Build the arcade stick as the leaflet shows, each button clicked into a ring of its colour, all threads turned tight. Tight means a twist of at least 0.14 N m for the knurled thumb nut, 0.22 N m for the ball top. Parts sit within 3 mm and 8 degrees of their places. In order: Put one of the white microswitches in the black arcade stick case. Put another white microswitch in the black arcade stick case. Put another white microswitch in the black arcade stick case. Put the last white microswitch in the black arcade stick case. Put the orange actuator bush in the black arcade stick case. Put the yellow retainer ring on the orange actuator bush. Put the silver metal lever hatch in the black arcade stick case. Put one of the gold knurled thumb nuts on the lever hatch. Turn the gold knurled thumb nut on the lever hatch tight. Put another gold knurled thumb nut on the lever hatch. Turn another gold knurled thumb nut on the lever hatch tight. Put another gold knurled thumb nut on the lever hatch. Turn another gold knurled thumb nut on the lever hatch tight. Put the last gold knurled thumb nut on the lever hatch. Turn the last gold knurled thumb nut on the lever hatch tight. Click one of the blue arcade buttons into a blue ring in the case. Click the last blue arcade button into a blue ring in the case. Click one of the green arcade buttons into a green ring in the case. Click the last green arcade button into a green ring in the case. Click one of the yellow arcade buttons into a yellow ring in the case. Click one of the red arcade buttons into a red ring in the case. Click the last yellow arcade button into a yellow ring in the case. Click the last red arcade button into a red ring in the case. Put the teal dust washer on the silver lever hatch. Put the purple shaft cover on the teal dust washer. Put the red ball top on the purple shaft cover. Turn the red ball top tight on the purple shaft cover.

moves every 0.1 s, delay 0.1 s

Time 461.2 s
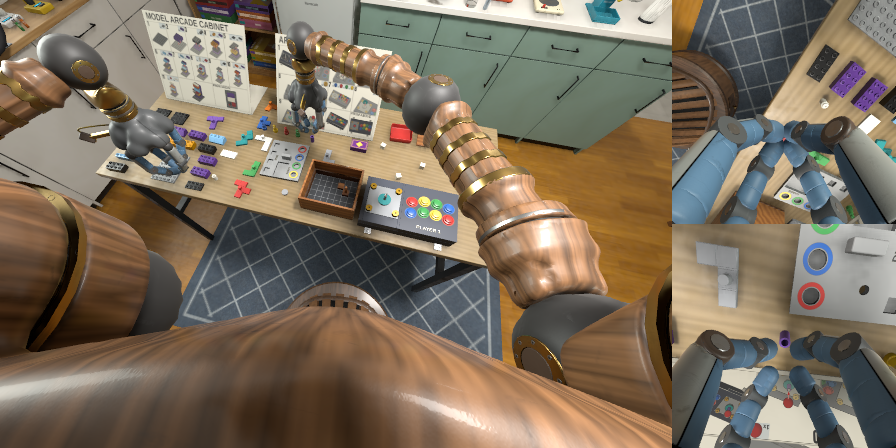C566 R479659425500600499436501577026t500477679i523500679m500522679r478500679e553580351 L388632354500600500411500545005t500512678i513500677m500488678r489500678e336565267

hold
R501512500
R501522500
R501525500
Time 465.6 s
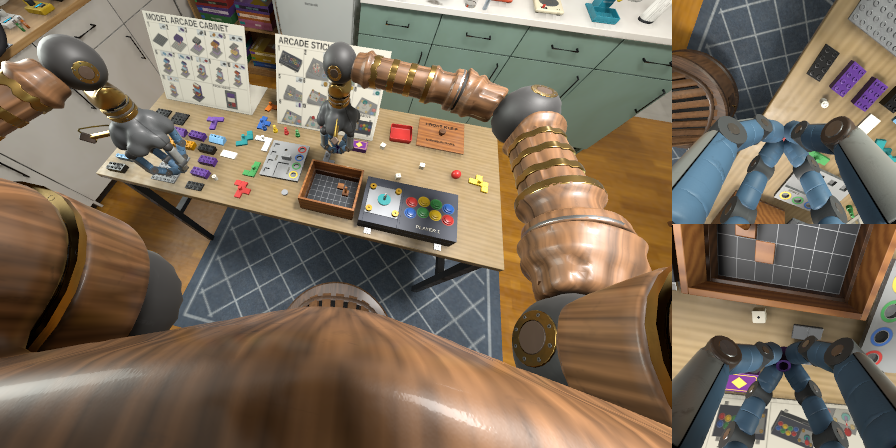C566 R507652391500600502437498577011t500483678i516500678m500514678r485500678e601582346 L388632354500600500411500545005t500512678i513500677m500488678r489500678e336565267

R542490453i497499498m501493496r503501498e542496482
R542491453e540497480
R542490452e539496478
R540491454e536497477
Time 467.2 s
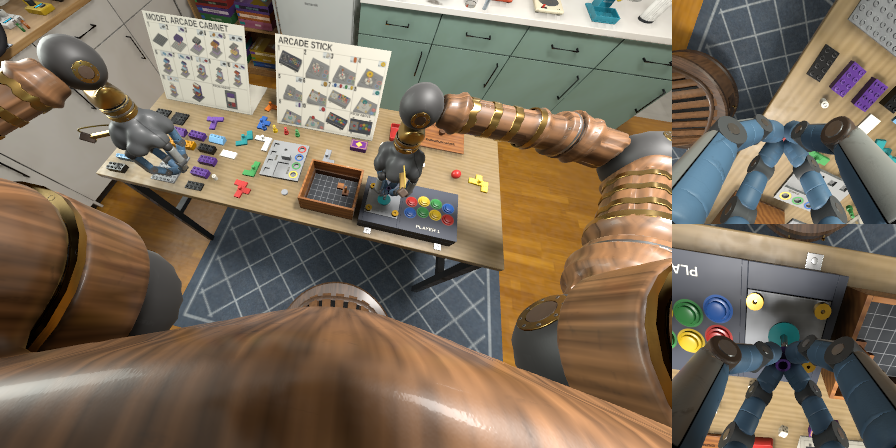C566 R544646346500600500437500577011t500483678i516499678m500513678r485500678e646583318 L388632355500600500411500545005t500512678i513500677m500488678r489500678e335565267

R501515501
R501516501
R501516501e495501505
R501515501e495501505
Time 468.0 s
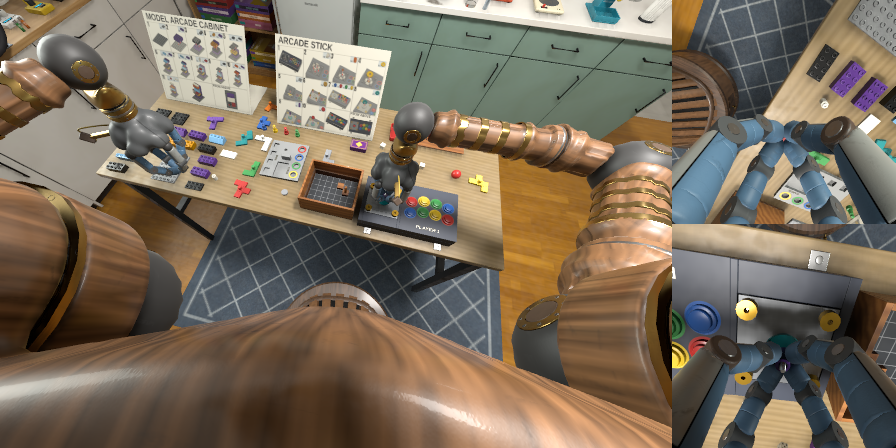C566 R544656346500600500437500577011t500483678i516500678m500513678r485500678e646588317 L388632355500600500411500545005t500512678i513500677m500488678r489500678e335565267

Rt500499500i501500500m500501500r499500500
Rt500498500i502499500r499500500
Rt500497500i503499500m501501500r498500500
Rm501501500
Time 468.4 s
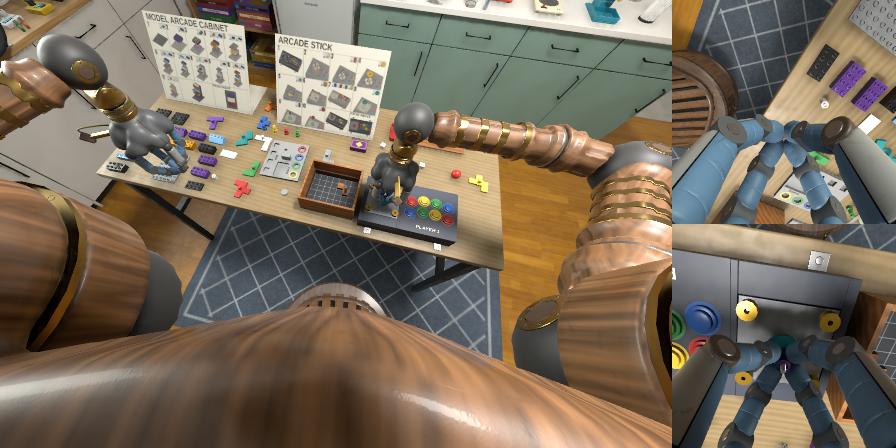C566 R544656346500600500437500577015t500481678i518499678m500515678r483500678e646588317 L388632355500600500411500545005t500512678i513500677m500488678r489500678e335565267

Rt500499500i501500500m501501499
hold
hold
Rm500503500r498500500
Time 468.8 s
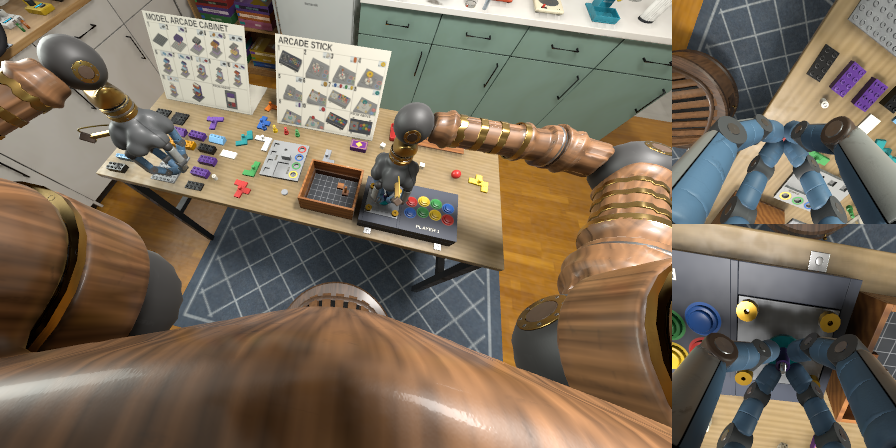C566 R544656346500600500437500577016t500480678i519499678m500516677r482500678e646588317 L388632355500600500411500545005t500512678i513500677m500488678r489500678e335565267

Ri501501501m500504501
Rt500499500r498500500
hold
R502500501i501500500r499500500
R503489501
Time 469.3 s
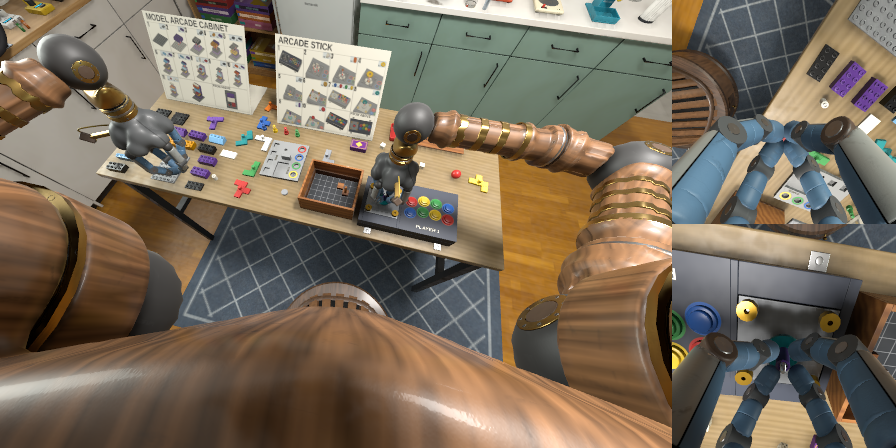C566 R544656346500600500437500577020t500479678i520500679m500519678r480500678e646588317 L388632355500600500411500545005t500512678i513500677m500488678r489500678e335565267

R505479503500499500500t500497500i504500500m500504500r496500500
R516479508500495500500t500491500i509500500m500510500r491500500
R530485514500491500500t500490500i510500500m500511500r489500500
R544496521499486500500r492500501
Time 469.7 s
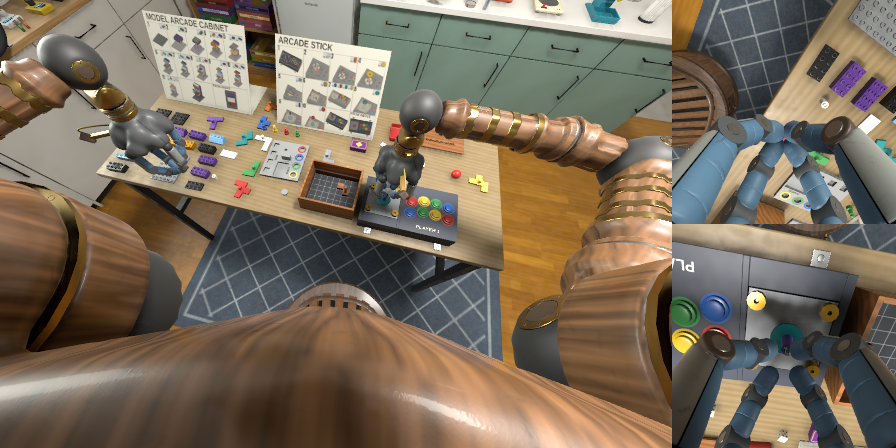C566 R549648348500600500433500574031t500474678i525500678m500525678r475500678e651582314 L388632355500600500411500545005t500512678i513500677m500488678r489500678e336565267

R554506525499482500500e523487475
R560512528500480500500e522488473
R562512530501479500500r499500500e519490474
R563512530501478500500e516492476
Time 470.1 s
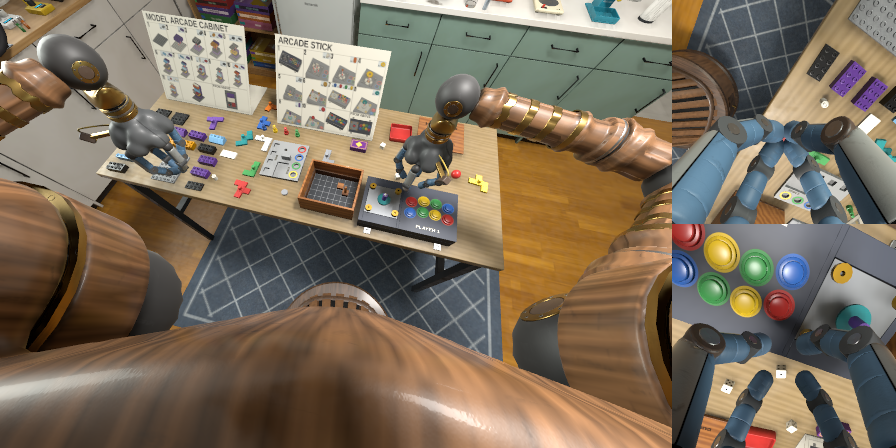C566 R572650359500600499415500553043t500469678i531500679m500531678r469500679e661579300 L388632355500600500411500545005t500512678i513500677m500488678r489500678e335565267

R563512530500478499500e513491481
R562513530500479499500e510491485
R561512529501480499500e507492489
R555511526501482500500e505493492
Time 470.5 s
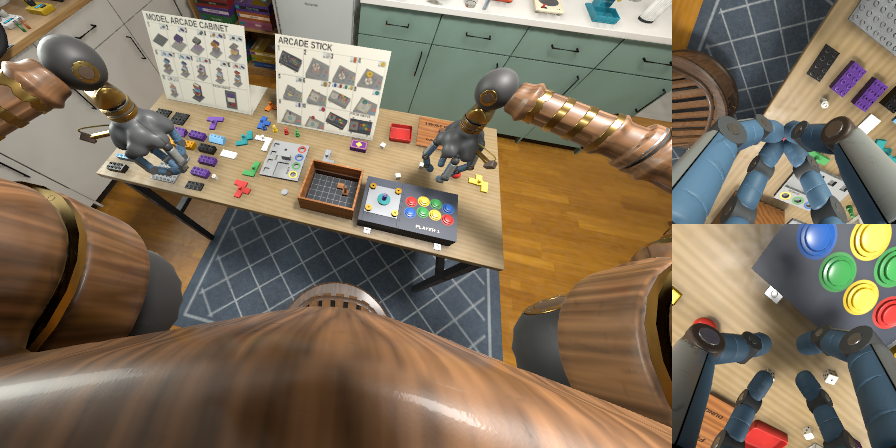C566 R599654372500600499403500523043t500469678i531500679m500531678r469500679e666576292 L388632355500600500411500545005t500512678i513500677m500488678r489500678e335565267

R547510522501484500500
R536508518501488499500
R525506512501492499500
R512504507500495499500
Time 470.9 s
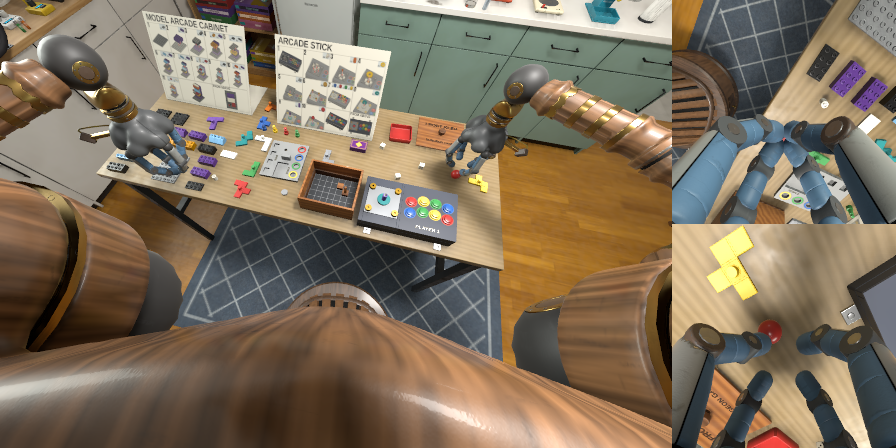C566 R617657380499600500400499502043t500469678i531500679m500531678r469500679e667576290 L387632355500600500411500545005t500512678i513500677m500488678r489500678e335565267

R504503503
hold
hold
hold
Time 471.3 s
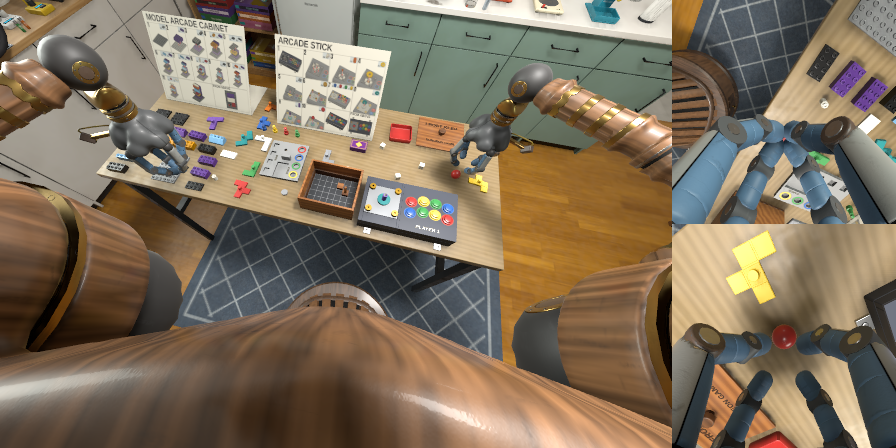C566 R619658381500600499400500499043t500469678i531500679m500531678r469500679e667576290 L388632355500600500411500545005t500512678i513500677m500488678r489500678e335565267

hold
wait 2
R500503502
hold
R501502501
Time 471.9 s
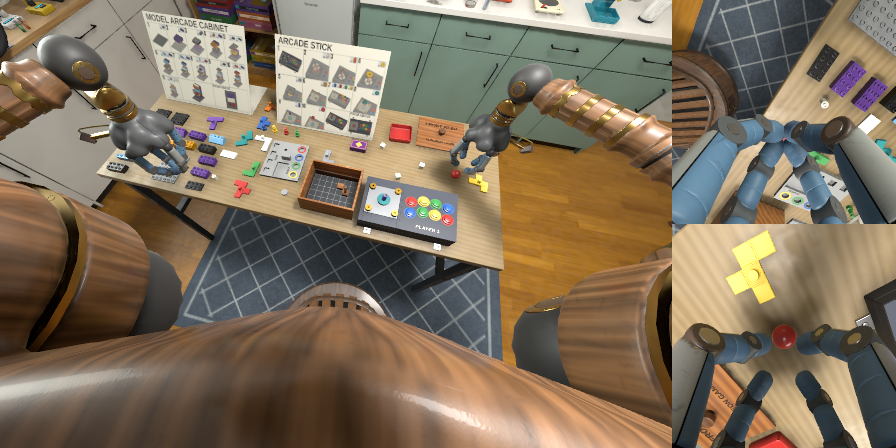C566 R619658381500600500400500499043t500469678i531500679m500531678r469500679e667576290 L388632355500600500411500545005t500512678i513500677m500488678r489500678e335565267

hold
R501509501500499500500
R501521501500498500500
R501528500500497500500e498509501
R501528501501497500500e498508501
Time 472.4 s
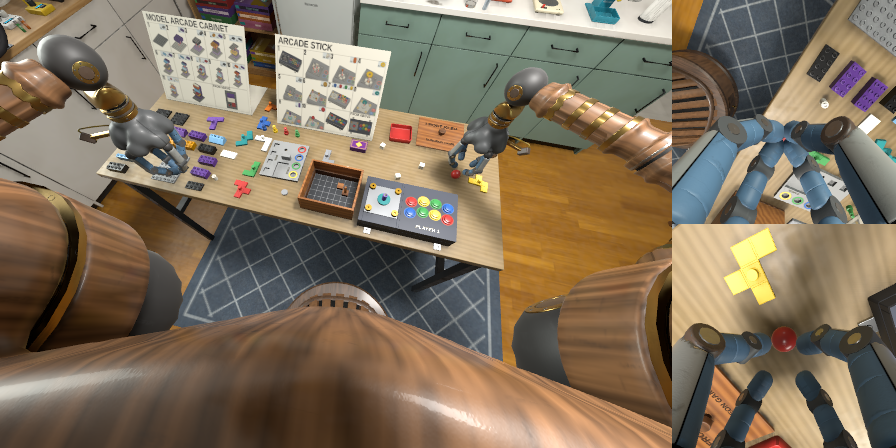C566 R619662381500600499400500497043t500469678i531500679m500531678r469500679e666579290 L388632355500600500411500545005t500512678i513500677m500488678r489500678e335565267

R501526501501498500500e498508501
R501524501e498508501
R501518500
hold
